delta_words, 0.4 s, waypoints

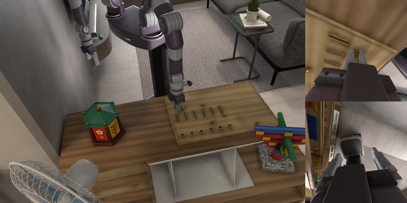R -466 826 1260, 0 100 0, -64 -1 77, 94. L 45 967 928, 0 100 1, -39 -1 92, 15. Base. Camera 996, -7 70 71, 100 10 0

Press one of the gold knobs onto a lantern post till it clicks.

R right 0 L left 8 up 42 tipaway 0 close 15 B500500500
